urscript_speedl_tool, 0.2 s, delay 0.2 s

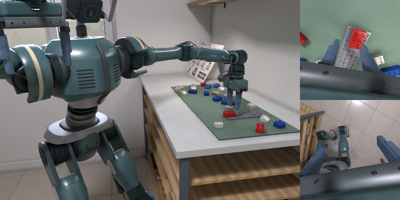R -235 72 495, 0 100 0, -70 0 -72, 110. L 358 353 977, -1 100 -1, -27 0 96, 45. Base. Camera 1266, -1 31 95, 100 4 0

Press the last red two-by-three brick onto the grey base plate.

speedl(in_tool([0.000, 0.000, 0.000, 0.00, 0.00, 0.00]), a=5) # right
rq_move(0) # right
speedl(in_tool([0.004, -0.176, 0.003, 0.00, 0.01, -1.00]), a=5) # left
rq_move(150) # left
set_base([0.000, 0.000, 0.00])
